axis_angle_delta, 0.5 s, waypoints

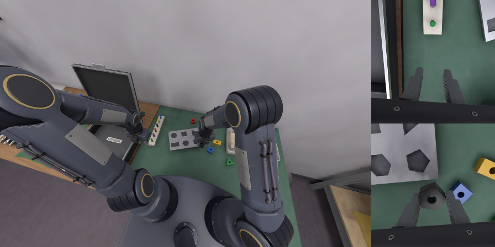R 405 2 877, 0 0 -100, 39 -92 0, 39. L 300 327 946, -1 0 -100, -1 -100 0, 30. Base. Head 14 54. Camera 46 22 1576, 56 14 -81, 24 -97 0

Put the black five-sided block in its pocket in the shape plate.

right position: -0.2 -0.2 0.1; rotation: 0.69 -0.73 0.01 0.3; gripper: 2.9
left position: -0.3 -0.2 0.2; rotation: 0.73 -0.67 -0.13 0.2
base: 1.5 1.7 0.0
head: 0.1 -0.1
